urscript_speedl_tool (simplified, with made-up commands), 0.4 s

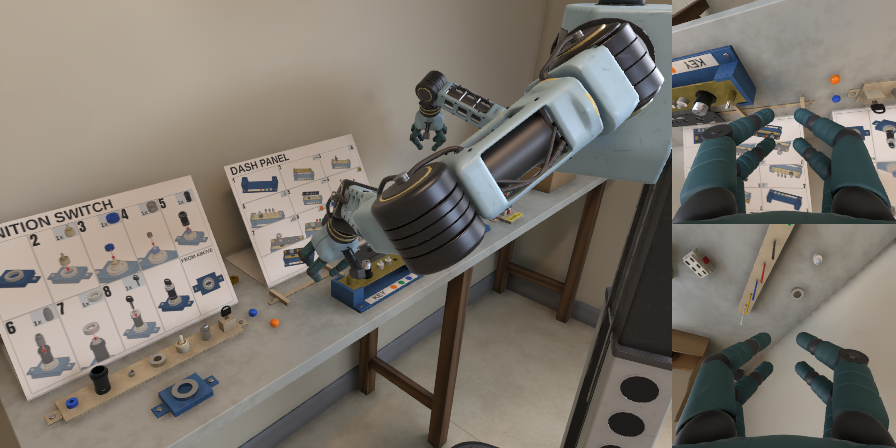R 288 423 1454, 12 85 51, -97 0 23, 25, tips 19 -21 131, 19 21 131, -19 20 131, -19 -20 131. L -25 502 836, -28 84 47, -85 0 -52, 19, tips 19 18 131, 19 -18 131, -19 -17 131, -19 18 131. Base. Camera 1454, 0 44 90, 100 -1 0

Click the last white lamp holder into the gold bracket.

right: speedl(in_tool([0.000, 0.001, 0.002, 0.00, 0.00, 0.00]), a=5)
right: rq_move(196)
right: set_thumb([0.000, 0.000, 0.000])
right: set_index([0.000, 0.000, 0.000])
right: set_middle([0.000, 0.000, 0.000])
right: set_ring([0.000, 0.000, 0.000])
left: speedl(in_tool([-0.001, 0.000, 0.001, 0.00, 0.00, 0.00]), a=5)
left: rq_move(211)
left: set_thumb([0.000, 0.000, 0.000])
left: set_index([0.000, 0.000, 0.000])
left: set_middle([0.000, 0.000, 0.000])
left: set_ring([0.000, 0.000, 0.000])
set_base([-0.001, -0.112, 0.285])
